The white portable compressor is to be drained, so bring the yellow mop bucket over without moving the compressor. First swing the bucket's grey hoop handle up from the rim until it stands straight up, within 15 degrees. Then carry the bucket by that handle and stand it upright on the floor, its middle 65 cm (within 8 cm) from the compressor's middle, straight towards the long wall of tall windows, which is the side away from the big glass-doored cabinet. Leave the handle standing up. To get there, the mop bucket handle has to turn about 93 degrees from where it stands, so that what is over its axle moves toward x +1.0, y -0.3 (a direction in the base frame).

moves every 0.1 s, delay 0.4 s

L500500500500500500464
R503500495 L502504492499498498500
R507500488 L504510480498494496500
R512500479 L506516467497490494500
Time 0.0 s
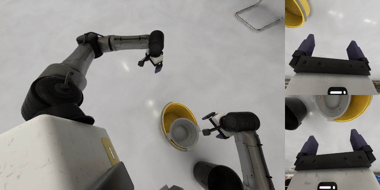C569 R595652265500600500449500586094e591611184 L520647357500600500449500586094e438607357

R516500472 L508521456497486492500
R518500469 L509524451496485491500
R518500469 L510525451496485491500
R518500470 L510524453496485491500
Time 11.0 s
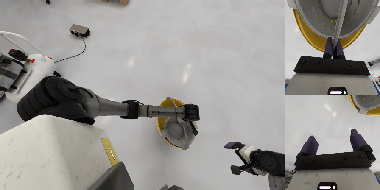C569 R616652231500600500449500586094e592606153 L566687280500600500403500477007e485653287

B489524586
B491524585
B492524584
B494524583
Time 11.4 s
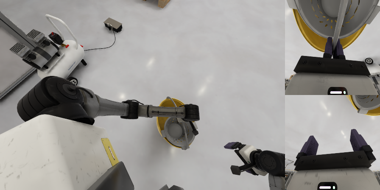C569 R616652231500600500449500586094e592606153 L566687280499600500403499477007e486653287

B496524581
B497523579
B498521578
B500520576
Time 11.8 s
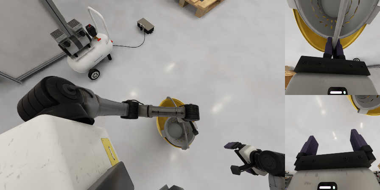C569 R616652231500600500449500586094e592606153 L566687280500600500403500477007e486653287

B501519574
B502518571
B503516568
B504515564
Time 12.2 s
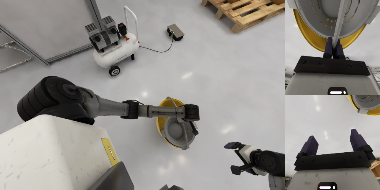C569 R616652231500600500449500586094e592606153 L566687280499600500403499477007e486653287

B504513561
B503511557
L500498499500500500500 B504510553
L500498498 B504509550
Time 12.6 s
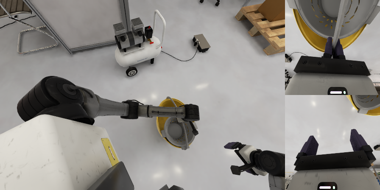C569 R616652231500600500449500586094e592606153 L566687280499600500403499477007e486653287

B504508546
B504506541
B503505537
B502504532
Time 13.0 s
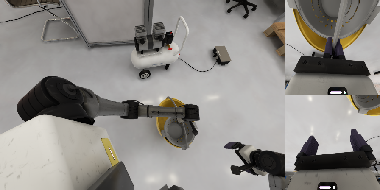C569 R616652231500600500449500586094e592606153 L566687280499600500403499477007e486653287

B502503527
B502503523
B502502518
B501501513
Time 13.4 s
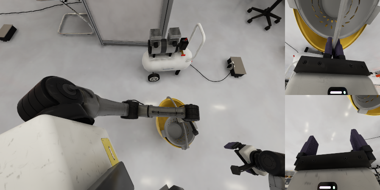C569 R616652231500600500449500586094e592606153 L566687280499600500403499477007e486653287

B500501508
hold
hold
hold
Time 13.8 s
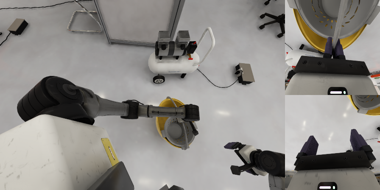C569 R616652231500600500449500586094e592606153 L566687280499600500403499477007e486653287

hold
hold
hold
hold
